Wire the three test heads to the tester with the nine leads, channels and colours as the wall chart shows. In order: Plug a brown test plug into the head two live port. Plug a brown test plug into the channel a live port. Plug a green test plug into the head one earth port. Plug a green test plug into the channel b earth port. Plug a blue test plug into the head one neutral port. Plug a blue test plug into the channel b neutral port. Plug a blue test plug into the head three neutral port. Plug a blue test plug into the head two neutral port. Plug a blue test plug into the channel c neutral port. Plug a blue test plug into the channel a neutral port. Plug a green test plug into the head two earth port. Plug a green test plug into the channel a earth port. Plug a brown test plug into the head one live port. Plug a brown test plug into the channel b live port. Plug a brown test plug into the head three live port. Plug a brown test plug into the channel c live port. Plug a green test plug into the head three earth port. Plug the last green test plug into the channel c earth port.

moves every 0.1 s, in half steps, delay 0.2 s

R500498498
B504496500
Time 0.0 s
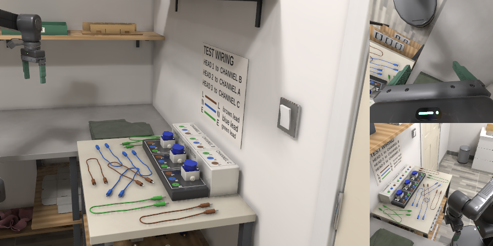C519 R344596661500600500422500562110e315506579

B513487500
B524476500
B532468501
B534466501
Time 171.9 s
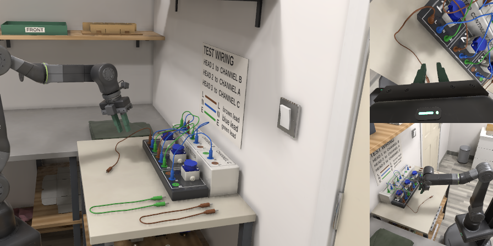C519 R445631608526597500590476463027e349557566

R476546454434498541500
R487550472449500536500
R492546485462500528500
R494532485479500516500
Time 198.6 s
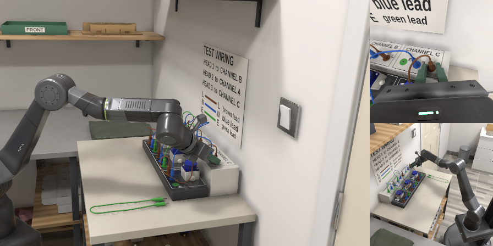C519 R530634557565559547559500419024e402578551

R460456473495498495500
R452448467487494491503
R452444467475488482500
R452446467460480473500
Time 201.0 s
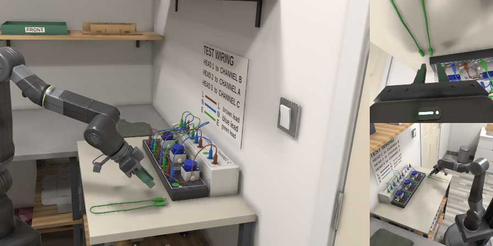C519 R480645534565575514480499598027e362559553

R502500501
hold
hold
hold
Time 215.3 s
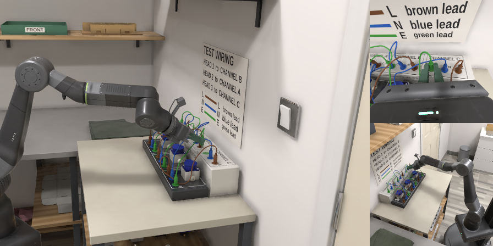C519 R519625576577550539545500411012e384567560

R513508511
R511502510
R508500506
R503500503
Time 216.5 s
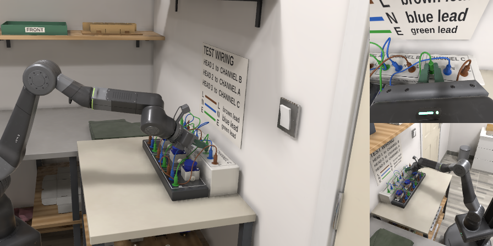C519 R523630578578549539545500411012e389570561

R498530500
R499524502
hold
hold
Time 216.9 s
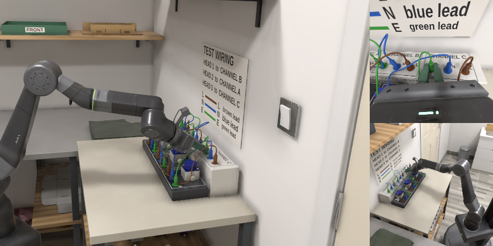C519 R523633578578549539545500411012e390570561

R499510502
R499504502497500505512
R499502502
hold
hold
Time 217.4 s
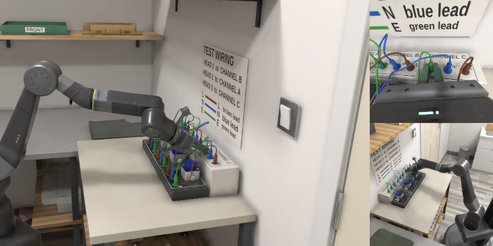C519 R523633578578550538544499410012e390570561

hold
hold
hold
hold
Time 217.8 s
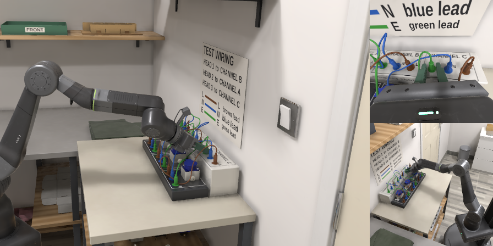C519 R523633579577551538545499410024e390570562

R495494497
R486486493
R472472487500500500503
R455454478
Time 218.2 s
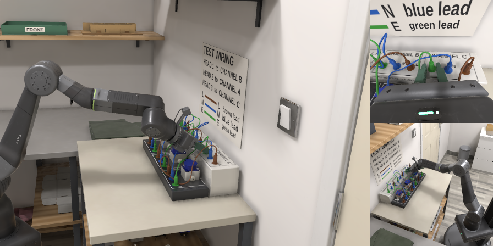C519 R523633578577551538545499411024e390570562

R439440472
R427428465
R424424461
R429428464
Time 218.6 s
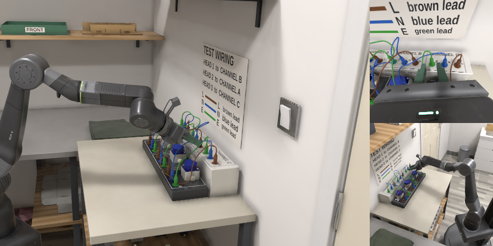C519 R512622573577551538545499411027e380565560

R437436471
R453452477
R467466484
R483484492
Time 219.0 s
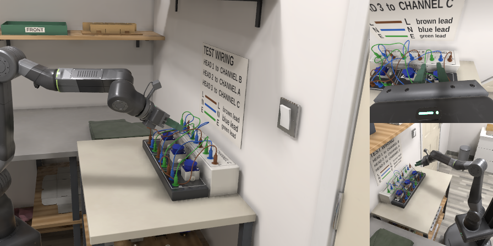C519 R498607566577551538545499411027e363559557

hold
hold
R499498502
hold
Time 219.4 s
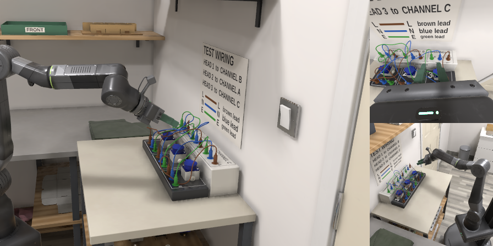C519 R495605564577551538545499411027e358558556

hold
hold
R497498503
hold
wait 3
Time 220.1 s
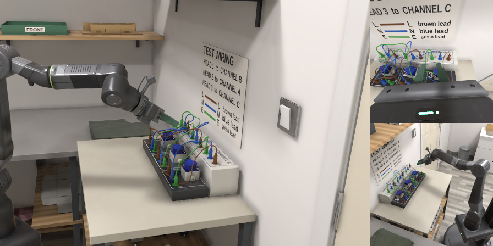C519 R495604565577551538545499411027e358558557

hold
hold
hold
hold
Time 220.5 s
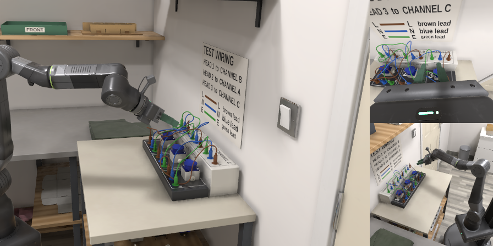C519 R495605565577551538545499411027e358558557

hold
hold
hold
hold
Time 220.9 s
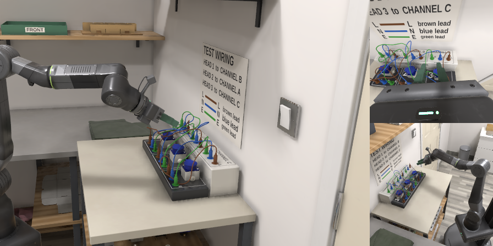C519 R495605565577551538545499411027e358558557

done
